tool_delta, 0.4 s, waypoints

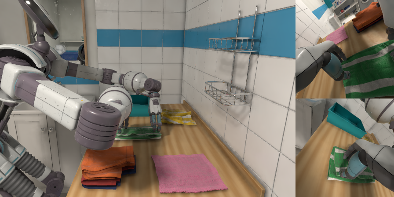R -148 482 1123, 0 100 -1, 20 1 98, 48, tips 22 24 153, 30 92 155, 6 93 154. L 42 483 1145, 0 100 0, -24 0 97, 48, tips 21 -23 153, 30 -92 154, 6 -92 154. Base. Camera 543, 0 26 96, 100 -1 0

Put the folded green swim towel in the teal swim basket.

R501502527t500500500m500500500 L500501530500500500499t500501500i500500500m500500500 B500500500
